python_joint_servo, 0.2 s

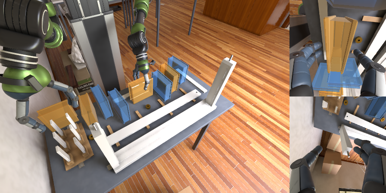R joints 5 1 120 -29 -91 -125, 502 -300 386, 16 7 -98, -42 91 0, 81, tips 0 -50 146, 12 49 147, -12 49 147. L joints -38 -29 102 -27 -40 -124, 277 89 130, -3 -14 -99, 100 -1 -2, 81, tips 0 50 146, 12 -48 147, -12 -48 147. Torso joints 835. Base. Camera 833 -213 706, -58 34 -74, 53 85 -3
right.servo_j([0.090, 0.017, 2.094, -0.511, -1.584, -2.179])
right.gripper.move(0.081)
right.move_thumb(0.000, -0.050, 0.146)
right.move_index(0.012, 0.049, 0.147)
right.move_middle(-0.012, 0.049, 0.147)
left.servo_j([-0.655, -0.510, 1.777, -0.475, -0.697, -2.164])
left.gripper.move(0.081)
left.move_thumb(0.000, 0.050, 0.146)
left.move_index(0.012, -0.048, 0.147)
left.move_middle(-0.012, -0.048, 0.147)
torso.move(0.835)
base.move(0.000, 0.000, 0.000)

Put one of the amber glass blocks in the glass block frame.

right.gripper.move(0.082)
left.servo_j([-0.663, -0.511, 1.768, -0.497, -0.688, -2.130])
left.gripper.move(0.063)
left.move_thumb(0.000, 0.038, 0.146)
left.move_index(0.012, -0.037, 0.147)
left.move_middle(-0.012, -0.037, 0.147)
